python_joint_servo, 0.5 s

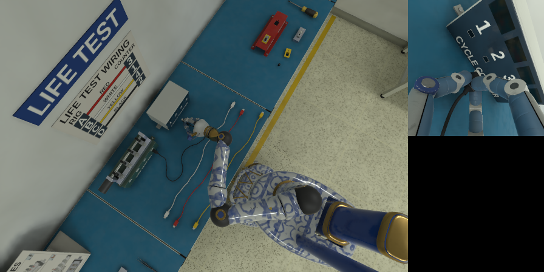R joints -44 98 -82 116 162 68 -22, 676 -111 48, 88 -8 -47, 15 -88 44, 6, tips 0 -15 146, 2 1 140, -14 7 146. Torso joints 537. Base. Camera 439 149 1139, 11 -21 -97, -89 -46 0
arm.servo_j([-0.772, 1.708, -1.429, 2.018, 2.821, 1.183, -0.388])
arm.gripper.move(0.006)
arm.move_thumb(0.000, -0.015, 0.146)
arm.move_index(0.002, 0.001, 0.140)
arm.move_middle(-0.014, 0.007, 0.146)
torso.move(0.537)
base.move(0.000, 0.000, 0.000)

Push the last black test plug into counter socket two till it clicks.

arm.servo_j([-0.735, 1.677, -1.417, 1.962, 2.805, 1.162, -0.410])
arm.gripper.move(0.000)
arm.move_thumb(-0.001, -0.001, 0.137)
arm.move_index(0.001, 0.000, 0.139)
arm.move_middle(0.000, -0.011, 0.133)
torso.move(0.535)
